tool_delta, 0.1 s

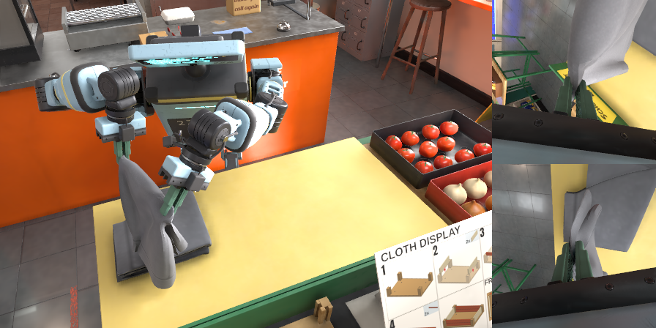R -341 596 751, -16 98 -14, 77 21 60, 6. L -194 606 576, -49 77 -40, 61 63 47, 8. Base. Camera 1702, -2 64 77, 100 3 0

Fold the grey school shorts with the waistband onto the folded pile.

R500500499500500500499 L500500499500500500496 B500507439
